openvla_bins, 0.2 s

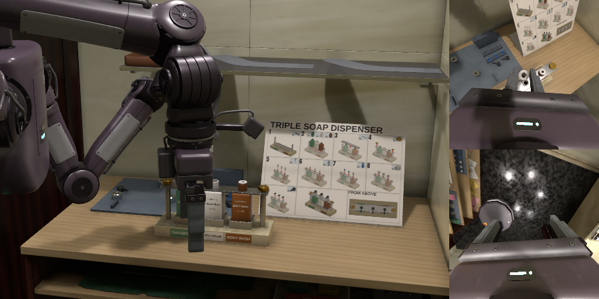R -48 108 902, -1 96 28, 16 28 -95, 110. L -40 -43 1711, 51 55 65, 68 21 -71, 23. Base. Camera 721, 1 -96 -28

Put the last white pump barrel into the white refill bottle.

128 128 128 128 128 128 255 128 129 127 128 128 128 49 128 128 128
